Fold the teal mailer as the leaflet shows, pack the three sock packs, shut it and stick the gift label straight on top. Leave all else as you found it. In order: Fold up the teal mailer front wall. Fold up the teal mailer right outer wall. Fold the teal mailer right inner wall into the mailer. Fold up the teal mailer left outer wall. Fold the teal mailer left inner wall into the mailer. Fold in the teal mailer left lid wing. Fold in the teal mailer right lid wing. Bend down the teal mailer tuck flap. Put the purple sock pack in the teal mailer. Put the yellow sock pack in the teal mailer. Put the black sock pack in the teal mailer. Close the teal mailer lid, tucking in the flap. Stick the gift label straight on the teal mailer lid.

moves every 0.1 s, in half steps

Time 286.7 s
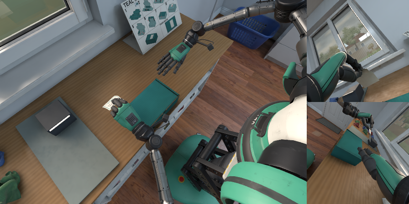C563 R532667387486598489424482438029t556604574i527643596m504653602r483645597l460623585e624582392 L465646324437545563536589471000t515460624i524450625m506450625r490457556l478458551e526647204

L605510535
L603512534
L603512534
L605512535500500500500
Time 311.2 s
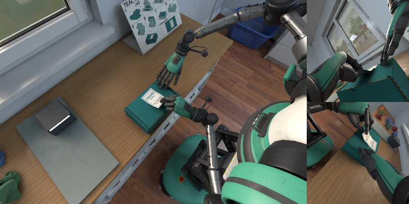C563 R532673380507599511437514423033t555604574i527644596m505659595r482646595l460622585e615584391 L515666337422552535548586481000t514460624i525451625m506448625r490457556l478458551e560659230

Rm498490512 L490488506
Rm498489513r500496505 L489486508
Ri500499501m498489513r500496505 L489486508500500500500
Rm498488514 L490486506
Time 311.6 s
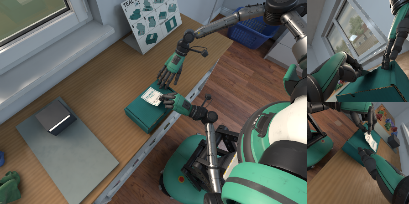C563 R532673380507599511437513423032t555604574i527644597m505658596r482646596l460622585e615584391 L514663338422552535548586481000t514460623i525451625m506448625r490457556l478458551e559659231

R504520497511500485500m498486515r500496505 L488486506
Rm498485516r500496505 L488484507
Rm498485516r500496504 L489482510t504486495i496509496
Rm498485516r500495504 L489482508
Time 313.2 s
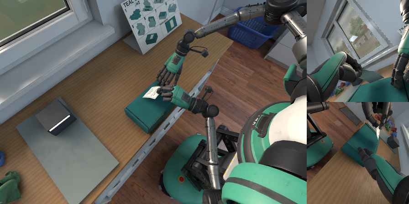C563 R532673380506599511437513423031t555604574i527644597m505656599r482644599l460622585e615584391 L511650340422552535548586481000t514460624i523451625m506448625r490457556l478458551e559659234

Rm498477520
Rm498477521r500499501
Rm498476521r501500501 L496502503
Rm498476521 L496504505
Rr501501500
Rm498475521r500499501 L496502505
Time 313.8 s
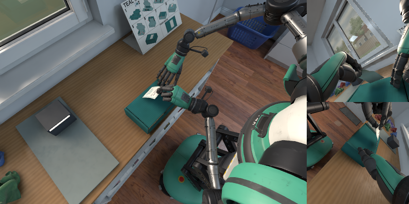C563 R532673380506599511437513423031t555604574i527644597m505655600r483644599l460622585e615584391 L511651341422552535548586481000t514460624i523451625m506448625r490457556l478458551e559660234

Rr500500499
Rm498474521r500496503
Rm498474521r500502497 L497504501
L499512502
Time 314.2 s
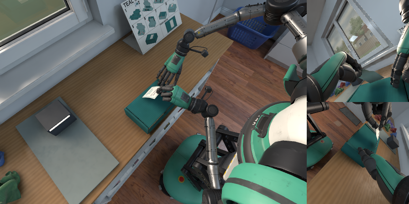C563 R532672379506599511437513423030t555604574i527644597m504653602r483642602l460622585e615584391 L511651341422552535548586481000t514460624i523451625m506448625r490457556l478458551e559659234

Rr499503495 L503520499
Rr499503494 L507530495
L511534490
Rr500501496 L513536491
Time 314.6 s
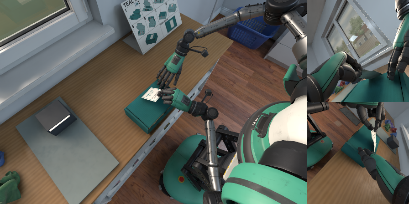C563 R532672379506599511437513423030t555604574i527644597m504654601r482644597l460622585e615584391 L513656339422552535548586481000t514460624i523451625m506448625r490457556l478458551e559659232

Rr500501499 L511532492
Rm498475521r500498503 L510532494
L507528495
Rr500500501 L504516497
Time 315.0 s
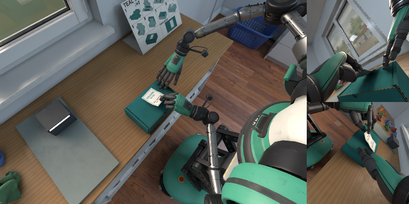C563 R532672379506599511437513423030t555604574i527644597m504654601r482643598l460622585e615584391 L515662337422552535548586481000t514460624i523451625m506448625r490457556l478458551e560659230

Rm498474522r500501500
Rr500501499
L496502503
Rm498473522 L496502503500502500500
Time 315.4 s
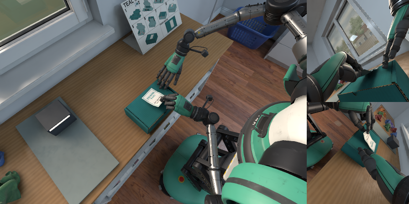C563 R532672380506599511437513423030t555604574i527644597m504654601r482644598l460622585e615584391 L516663337422552535548586481000t514460624i523451625m506448625r490457556l478458551e560659230

L497502501500508500500
L498502499500512500500
hold
Rm498472522
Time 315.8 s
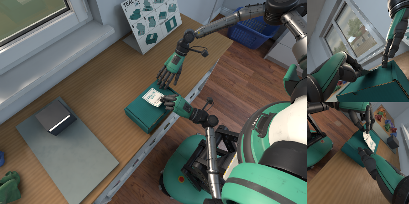C563 R532672379506599511437513423030t555604574i527644597m504654601r482644597l460622585e615584391 L516663336424551539547586478000t514460624i523451625m506448625r490457556l478458551e558659227

hold
hold
R507516503 L499506502
R507504503 L500510500
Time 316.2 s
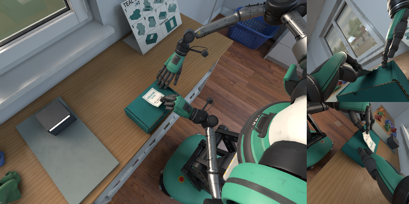C563 R532672379506599511438513423030t555604574i527644597m504653602r482644597l460622585e615584391 L516663336424551539547586479000t514460624i523451625m506448625r490457556l478458551e558659227

R505496504 L502512501
R503488504 L502512501
R502486501m500478516 L502508501
R497482496m501481513 L502506501
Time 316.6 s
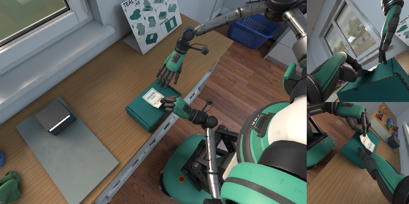C563 R532668379510599514438517424022t555604574i527644597m502638616r482644597l460622585e615580391 L516666336424551539547586479000t514460624i523451625m506448625r490457556l478458551e558659226

R476476480m501488508
R453474460m501495503
R436492445m501507496
R436518443m501518487
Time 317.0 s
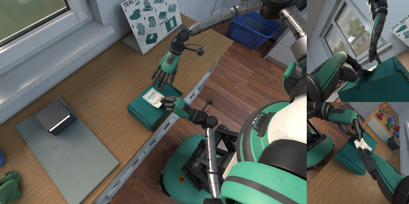C563 R524664372513598516438521424018t555604574i527644597m504629622r482644597l460622585e606577388 L516666336424551539547586478000t514460624i523451625m506448625r490457556l478458551e558659226

R460532463m501519485
R486534487m500514488
R502534501m500507493
R505536503m500506494
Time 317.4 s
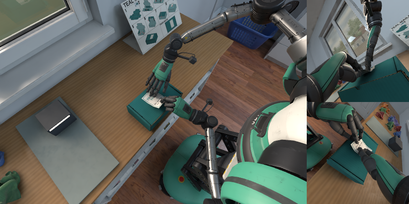C563 R518669367512598515438519424028t555604574i527644597m505650605r482644597l460622585e600581387 L516666336424551539547586478000t514460624i523451625m506448625r490457556l478458551e558659226

R507542503m499504496
R508542502m499502498 L498500499
R506536501m498501499r500499502
Ri500497503m498499502r500499502
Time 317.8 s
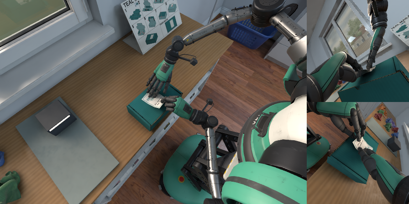C563 R519673368508599513437515424034t555604574i527646594m506659594r482647595l460622585e602584388 L516666336424551539547586478000t514460624i523451625m506448625r490457556l478458551e558659226

R505524498i500496505m498497504r500499502
Ri500496505m498496506r500496505
R503514495m498495508
R493480486i500495506m497494509r500495507
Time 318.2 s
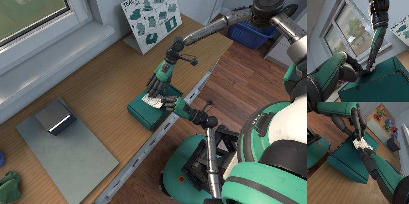C563 R519674368508599512437514424035t555604574i527646593m505660593r482648594l460622585e602584388 L516666336424551539547586478000t514460624i523451625m506448625r490457556l478458551e558659226

R487448481508498488500i500495506
R500450500502500496500i500496505m499493509r500497504
R527472526492502507500i500501500m501498503r500501499
R548500547483502512500m502500500r500503496
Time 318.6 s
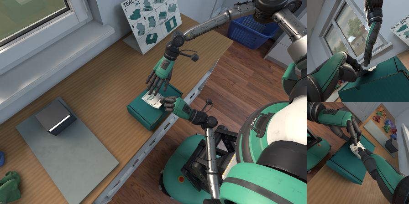C563 R520666368508599511437513424029t555604574i527642599m503653603r482643600l460623585e605581388 L516666336424552539547586479000t514460624i523451625m506448625r490457556l478458551e558659226

R554516555482500514500i500502498m501502497r500503497
R554544555478500518500i500501498m501502497r500502497
R551568551475500519500i500500499
R538568536482502514500m500501498r500500499
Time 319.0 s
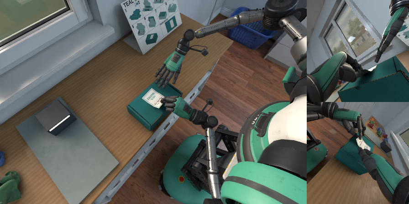C563 R529671377498600497437496423029t555604574i527643597m504652604r482646597l460623585e620592391 L516666336424552539547586478000t514460624i523451625m506448625r490457556l478458551e558659226

R520550518r500499501
R506538505m500502497
R505540504
R504534502i500499501m500499501
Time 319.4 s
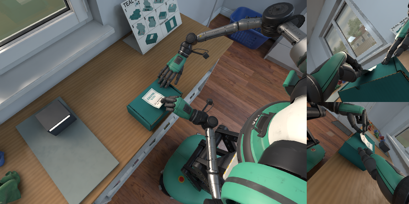C563 R532680381491599491437487424032t555604574i527644596m505657598r482647595l460623585e621598391 L516666336424551539547586478000t514460624i523451625m506448625r490457556l478458551e558659226

Ri500499502m499497503r500497504
Ri500499502m499497504
Ri500498503m499496504
Ri500496505m499495505r500495506 L497498501
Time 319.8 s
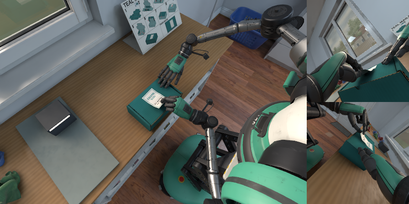C563 R532682381489599489437484424034t555604574i527647593m505659595r482649593l460623585e622599391 L516666336424551539547586479000t514460624i523451625m506448625r490457556l478458551e558659226

Ri500495506m499495506 L494488504
Rm499494506r500494507 L489478508
Ri499495506m499495505r500493508 L489478508e491500505
Rm499495505r500492509 L493484505
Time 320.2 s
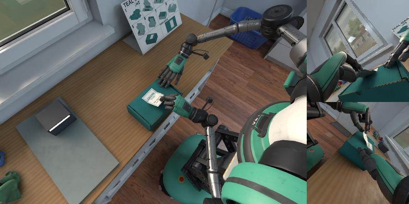C563 R532681381488599488437484424033t555604574i527646594m505658596r482648594l460623585e622599391 L515663337424551539547586479000t514460624i523451625m506448625r490457556l478458551e558659227

Ri500495506m498496504r500491509 L494486504
Ri500494506m498496503r500491510 L496488505
R504522500508500488500i500494506 L496490505
Ri500494507m499497502 L494490504
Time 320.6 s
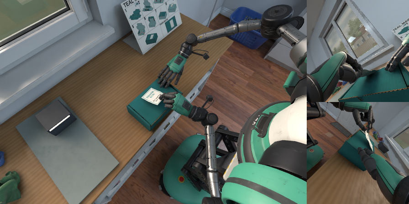C563 R532681381488599488437484424033t555604574i527645595m504658596r482647595l460623585e622599391 L514660338424551539547586479000t514460624i523451625m506448625r490457556l478458551e557659228

R504520502i500494507m499496503r501490510
Rm499495505r501490511 L496498503
Ri500493508m499494506r501489512 L499500502
Ri500493508m499494507
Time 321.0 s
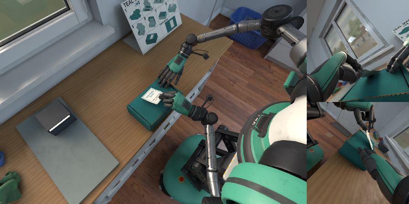C563 R532681381488599488437484424032t555604574i527645595m504656596r482647595l460623585e622599391 L514659338424551539547586479000t514460624i523451625m506448625r490457556l478458551e557659228

Ri500492508r501489512
Rm500494508r501488512
R501498498m500494508 L492488507500502500500
R496456494i499493508m500494508 L483468516
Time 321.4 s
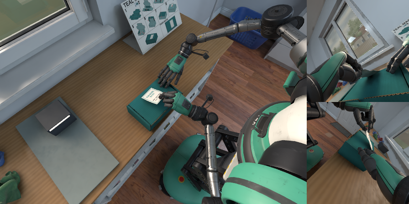C563 R532680380489599488437484424029t555604574i527642598m504654599r482644598l460623585e622598391 L514658338424551540547586478000t514460624i523451625m506448625r490457556l478458551e557659228

R496436498i499493507m500494507 L485458526500502500500
R502442510i500502498m500498503r500497503 L502466532
R509468513i500506494m500502499r499507493 L510480525500502500500
R507486508i501507493r499509492 L507492512
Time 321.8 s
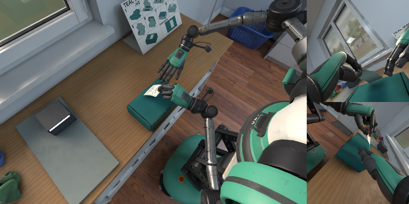C563 R532670381492599491437489424025t555604574i526638602m504649606r483636607l460623585e624592392 L513652344424552540547586478000t514460624i523451625m506448625r490457556l478458551e558659234

R501496503m501503497r500508492 L503498504
hold
hold
Rm500501499r500499500
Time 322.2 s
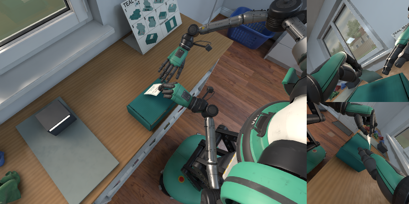C563 R533669382493599492437489423029t555604574i527643597m505653603r483642601l460623585e624592392 L513651344425552541546586478000t514460624i523451625m506448625r490457556l478458551e558659234

Rr500499500
Rr499503496 L502498496
Rr499505494
hold
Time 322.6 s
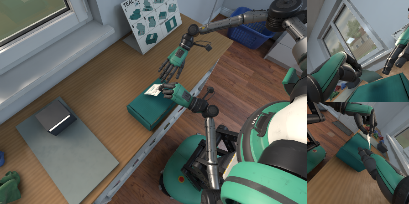C563 R533669382493599492437489423030t555604574i527643597m505653602r483641603l460623585e624592392 L513651344425552541546586477000t514460624i523451625m506448625r490457556l478458551e558659234

hold
L504510497500504500500
L507520495500508500500
L512532488
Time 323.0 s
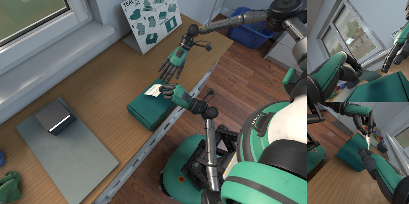C563 R533670382493599492437489423030t555604574i527643597m505653602r483642601l460623585e624592392 L514653344426552543546586476000t514460624i523451625m506448625r490457556l478458551e557659232

L517540484
L519548483
Rr500499500 L518544486
Rr500503496 L511530492
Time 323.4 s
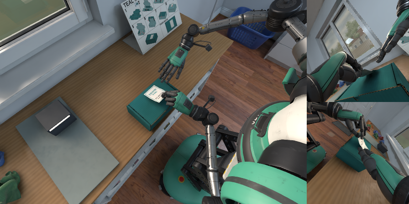C563 R533669382493599492437489423030t555604574i527643597m505653602r483642601l460623585e624592392 L517661341426551543546586476000t514460624i523451625m506448625r490457556l478458551e558659228

hold
hold
hold
R475504475e476494500 L503506499e492500498
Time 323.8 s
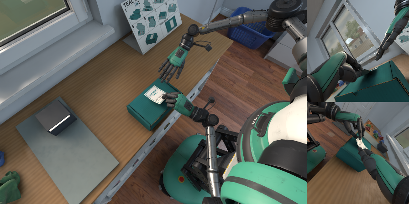C563 R533670382493599492437489423030t555604574i527643597m505653602r483642601l460623585e624592392 L518663340426552543546586476000t514460624i523451625m506448625r490457556l478458551e558659227

R451512450 L504514497
R442526441 L502516496
R451538450497500501500 L502512496
R472538471 Lt503487495m500505498
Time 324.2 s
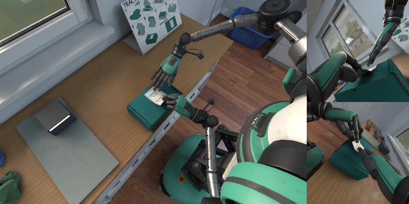C563 R524673373494599492436490423030t555604574i527643597m505653602r483642601l460623585e614593390 L518666339426552543546586476000t514460624i523451625m506448625r490457556l478458551e557659227

R492534489498500504500
R502530501
R505532503
R506534505r500498502
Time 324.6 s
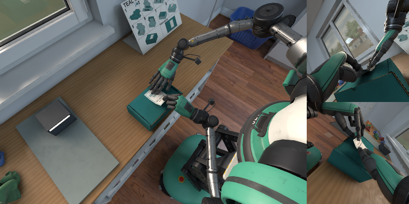C563 R521680371491599489437486424032t555604574i527645595m505656599r483645597l460623585e612598390 L519666339426551543546586476000t514460624i523451625m507448625r490457556l478458551e557659227

R510538507m499497504r499500499
R509534504r499499500
Ri499496505m499495506r499496504
Ri500496506m499495507r499495504 Lm499506497
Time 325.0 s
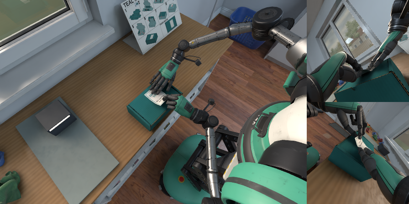C563 R521682371487598487437482424035t555604574i527648591m505659595r483649593l460623585e613600389 L519667339426552543546586476000t514460624i523451625m507448625r490457556l478458551e557659227

R507522503i500495506m499494508r499495505
Ri500493509m499493509r499495504 Lt502490497i499506498m499505498
R505522503i500491511m500491512r499495504 Lt501496499i500502499m500502499
Ri500491510m500490512r499494505 Lt500501500i500499500m500499500
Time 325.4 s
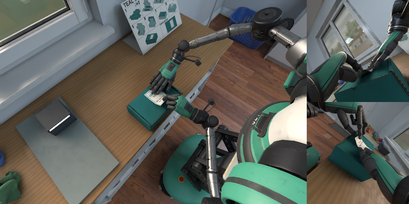C563 R521682371488598487438482424035t555604574i527648590m504660594r482649591l460623585e613601389 L519667339426552543546586476000t514461624i524451625m506448625r490457556l478458551e557659227

R507524503i500490511m499489513r499494507 L502498496t500501500i500497500m501498500
Ri500490511m499487515r499493508 L505498494t500501500m500497500
Ri500489513m499488514r499493508 L508498493t500501499i500497500m500497500
Ri500488513m499487514r499493508 L510496494t499504499i500493500m500493500r500501501l500501501
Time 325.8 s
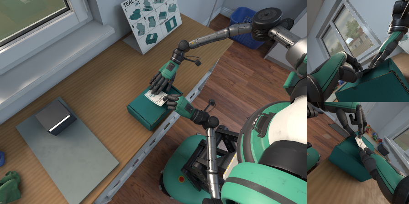C563 R521682371487598486438481424034t555604574i527647591m504659595r482647592l460623585e613601389 L519666338426552543546586476003t515465625i524449625m506445625r490457556l478458551e557659226

Ri500488514m499486515r499493509 L510496494t499506499i500489500m500492500r500501502
Ri500489512m499485516r499493509 L511496492t499506499r500502506l501502505
Ri500489512r500493509 L510496494t499504499r500501504l501501504
Ri499487513m498485515 L512496494r500502507l501502504
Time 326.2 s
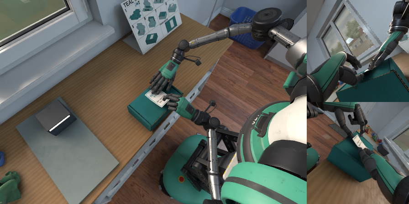C563 R521682371486598486438480424033t555604574i527646594m506657597r481646595l460623585e613601389 L520666337426551543545586476020t517473624i524438625m506438625r490459560l478460555e557659226

Rm498484516r501493509 L511496496t497501499r500501505l500501505
Ri499487513m497484516r501492509 L509496495
Rm497484516r501492509 Lt499498500r500500502
Rm498483517r502492509 Lt501496501
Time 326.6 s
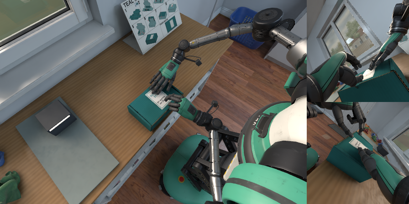C563 R521682370486598486438480424031t555604574i526643597m505655599r481645597l460623585e614601389 L522666336426551543545586476021t514473624i524438625m506437625r490460565l478461559e558659225

Rm498482517 L498502504t501495501
Ri500489511m498482517
Rm497482518
Rr503492508
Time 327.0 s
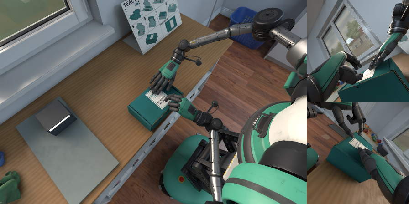C563 R521681370485598485438479424030t555604574i527643597m505655600r481645597l460623585e614601389 L522666336426551543545586476016t515469625i524438625m506437625r490460566l478461559e558659225

Rm497481518 L496502505
L495502506
hold
Rr503493507
